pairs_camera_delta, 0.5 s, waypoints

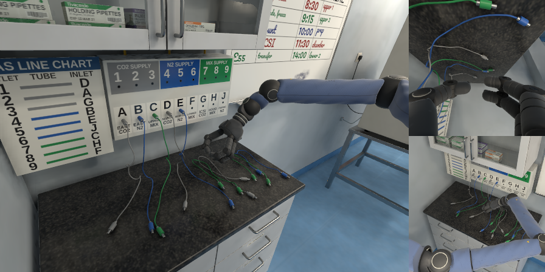R 19 78 833, -65 75 -8, 56 41 -72, 23, tips 0 -23 159, 15 22 160, -15 22 160. Base. Camera 644, 7 -88 -47

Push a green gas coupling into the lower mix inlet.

position x=+37 y=+47 z=+2 rotation rx=+36.4 ry=-31.8 rz=-22.4 grip=-1 index index_x=+0 index_y=+0 index_z=+0 middle middle_x=+0 middle_y=+0 middle_z=+0 | base forward=+0 left=+0 turn_left=+0.0
